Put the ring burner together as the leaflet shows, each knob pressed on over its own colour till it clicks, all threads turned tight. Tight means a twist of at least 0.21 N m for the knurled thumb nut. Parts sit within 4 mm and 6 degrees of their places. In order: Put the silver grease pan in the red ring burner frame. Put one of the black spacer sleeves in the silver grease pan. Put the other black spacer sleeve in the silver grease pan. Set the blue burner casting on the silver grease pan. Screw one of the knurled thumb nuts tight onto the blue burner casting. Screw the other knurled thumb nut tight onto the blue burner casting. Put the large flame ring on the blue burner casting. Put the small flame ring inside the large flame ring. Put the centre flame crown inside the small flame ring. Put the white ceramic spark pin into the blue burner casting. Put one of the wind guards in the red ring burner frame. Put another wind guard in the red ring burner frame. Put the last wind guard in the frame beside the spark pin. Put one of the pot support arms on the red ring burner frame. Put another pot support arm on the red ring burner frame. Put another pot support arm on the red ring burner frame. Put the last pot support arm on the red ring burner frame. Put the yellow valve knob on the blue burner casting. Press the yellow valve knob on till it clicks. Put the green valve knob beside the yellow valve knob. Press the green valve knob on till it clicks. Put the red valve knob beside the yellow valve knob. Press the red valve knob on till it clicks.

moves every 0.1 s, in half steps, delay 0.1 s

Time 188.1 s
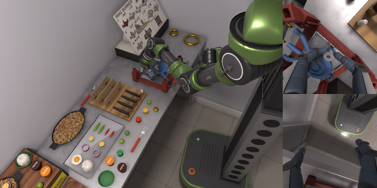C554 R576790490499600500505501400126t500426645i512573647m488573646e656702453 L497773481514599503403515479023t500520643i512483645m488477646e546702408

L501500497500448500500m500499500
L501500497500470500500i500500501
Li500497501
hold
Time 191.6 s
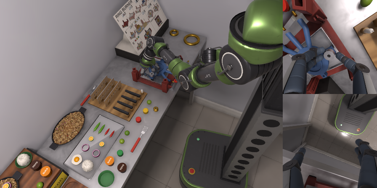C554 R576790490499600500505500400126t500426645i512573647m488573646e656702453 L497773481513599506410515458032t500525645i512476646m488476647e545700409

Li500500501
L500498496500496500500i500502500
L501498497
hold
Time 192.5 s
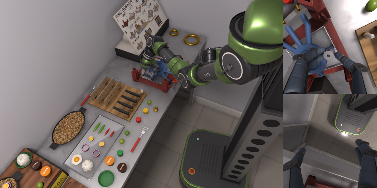C554 R576790490499600500505500400126t500426645i512573647m488573646e656702453 L497773481513599506413515453023t500520645i512480647m488480647e545700410

Lt500495500i500505500m500500499
L501498497500504500500t500493497i500506498m500507497
L501498497500520500500t500479489i500517492m500520492
L501498497500540500500t500471484i500523489m500526489
L501498497500552500500t500473485
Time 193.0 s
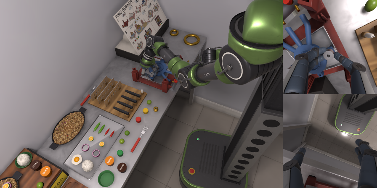C554 R576790490499600500506500400126t500426645i512573647m488573646e656702453 L497773481514599506410515458016t500517645i512484646m488482646e545700410

L501496497501556502500t500470483i500525488m500526488
L501496497501552502500t500467480i500528486m500529486
L503498497501544502500t500464477i500531484m500532484
L501498497502532499500
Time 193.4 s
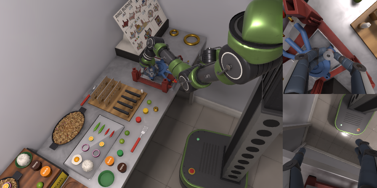C554 R576790490499600500505500400126t500426645i512573647m488573646e656702453 L497773481514599501402514484016t500516644i512484646m488482646e546702407

L503496501t500465477i500529485m500534483
Li500523488m500535482
hold
hold
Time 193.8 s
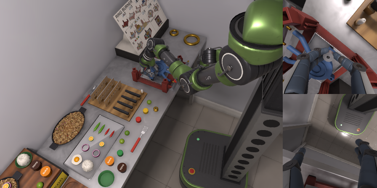C554 R576790490499600500506501400126t500426645i512573647m488573646e656702453 L497773480515599500401515493013t500515643i512489645m488481647e546703406

hold
Lt500481491i500512495m500519493
Lt500499500i500501500m500501500
Lt500501500i500499500m500499500
L503496503501498502500t500502500i500498500m500497500
L502496504501476502500t500502499i500497499m500497499
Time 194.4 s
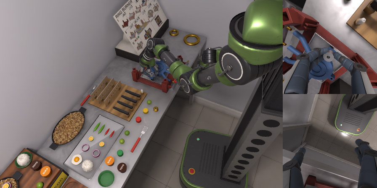C554 R576790490499600501506501400126t500426645i512573647m488573646e656702453 L497773480515599500401515494018t500518644i512487646m488480648e547703406

L501494502502448499500t500505500i500491500m500496499
L503496501502432499500t500507501i500488501
L503498501502428499500i500488501m500498500
L503500497500448500500t500503501i500493501
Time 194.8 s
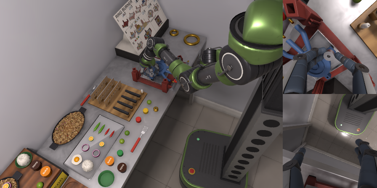C554 R576790490499600500505501400126t500426645i512573647m488573646e656702453 L497773481514599504404515475027t500522644i512480645m488476647e546702408

Li500499501
L500498496
hold
L501500497500498500500
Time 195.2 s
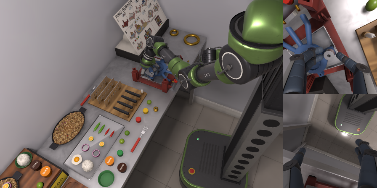C554 R576790490499600500505500400126t500426645i512573647m488573646e656702453 L497773481513599507413515454033t500525645i512475647m488475647e545700410

hold
hold
L501498497t500497501i500505500m500504500
Lt500496501m500505500
Lt500496500i500506500m500505500
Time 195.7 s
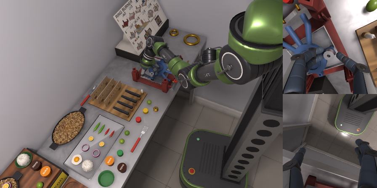C554 R576790490499600500506500400126t500426645i512573647m488573646e656702453 L497773481513599507413515453030t500524646i512478647m488477647e545700410

Lt500494500i500506500m500505500
Lt500494500i500506500m500505500
L501498497500504500500t500495500i500506500m500501500
L501498497500520500500t500493497i500506498m500506498
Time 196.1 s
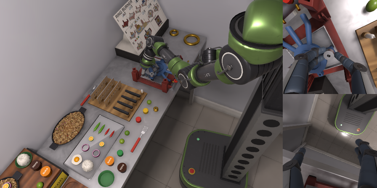C554 R576790490499600500505500400126t500426645i512573647m488573646e656702453 L497773481513599507413515453020t500519646i512483647m488481647e545700410

L501500497500540500500t500478489i500518492m500518493
L500500500501552502500t500465478i500529485m500529486
L500498500501556502500t500462474i500531482m500532483
L502496499501552502500t500463476i500532483m500533483
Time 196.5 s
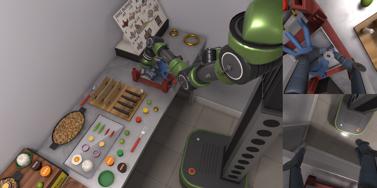C554 R576790490499600500506500400126t500426645i512573647m488573646e656702453 L497773481514599504405515471016t500516644i512484647m488482646e546701408

L502496499500544500500t500464477
L501496502502530499500
Li500523487m500535481
hold
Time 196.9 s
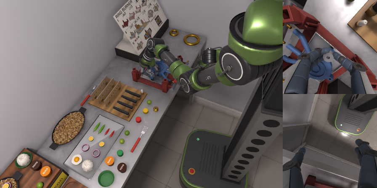C554 R576790490499600501506501400126t500426645i512573647m488573646e656702453 L497773480515599501402515491012t500515644i512491645m488481647e546703406

hold
hold
R493476503 Lt500473484i500517491m500528487
R481448506 L502494506503504501500t500490496i500506498m500510497
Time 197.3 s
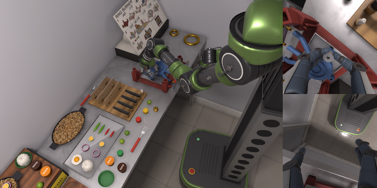C554 R576789490499600501506501400126t500426645i512573647m488573646e656702453 L497774480515599501401515493012t500515643i512491645m488481647e546703406

R464412513 Lt500501500i500499500m500499500
R455388516500502500500 L502492506t500502500i500498500m500498500
R445372525 L502480506t500503500i500497500m500497500
R436370535 L500464500t500503500i500496500m500496500
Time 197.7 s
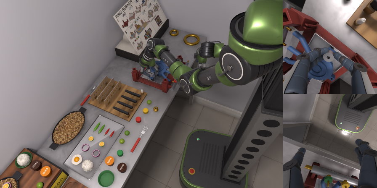C554 R569774493499600501505501400126t500426645i512573647m488573646e653704452 L497773480515599501401515495019t500519644i512487646m488478647e547703406

R423384553500502500500 L493442473501498502500t500509500i500486500m500493499
R411404573500504500500 L483426438499494503500t500511501i500485500m500495500
R401434595 L471428397499492503500t500507501i500489501
R400458615 L463436368498492505500
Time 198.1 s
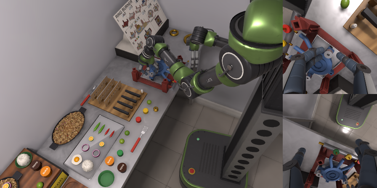C554 R556758504499600500503500400126t500426645i512573647m488573646e636712452 L494763474513599501401513493038t500528645i512474646m488473647e548707400

R416484632502504499500 L458446351498492505500
R440502648502504499500 L457452343498490505500
R480520655 L457452343498490505500
R515534658502504499500 L457452343498490505500
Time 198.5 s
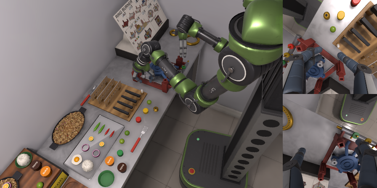C554 R544757522499600500502500400126t500426645i512573647m488573646e618717457 L488756453511599502401511489039t500528645i512472646m488473647e551712388

R548546653503504501500 L459452342496490506500
R569552647503504501500 L457454343497490508500
R581556640503504501500 L457454343497490508500
R587558637 L456454341499490507500
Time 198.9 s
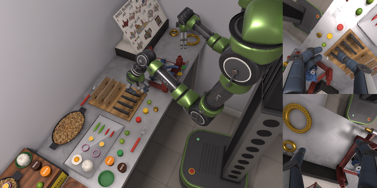C554 R551764547499600499500499400126t500426645i512573647m488573646e607718463 L481748429507600501402507484039t500528645i512472646m488473647e555716376

R588560635 L456454341498490505500
R586564631502504499500 L455454343498490505500
R573580609 L455454343497490508500
R555592581 L456456345497490508500
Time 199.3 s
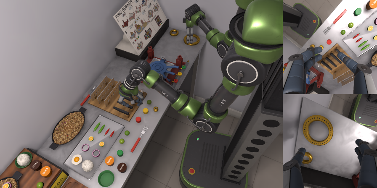C554 R563773569499600499498499400126t500426645i512573647m488573646e601718471 L474741404504600501403504478039t500528645i512472646m488473647e558717368

R534582546 L460466350499490507500
R517560521 L463480364498490505500
R508534503 L475498402
R501516497503500501500 L485512443
